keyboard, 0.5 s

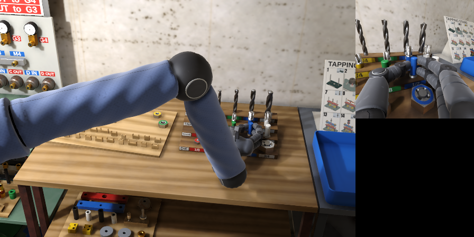R 282 897 1372, 47 4 88, 88 1 -47, 11, tips 0 -20 176, 15 14 178, -15 14 177. Base. Camera 967, 0 53 85, 100 -1 0

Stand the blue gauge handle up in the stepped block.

> z10 thumb 0 -15 4 index 0 13 3 middle 0 13 3
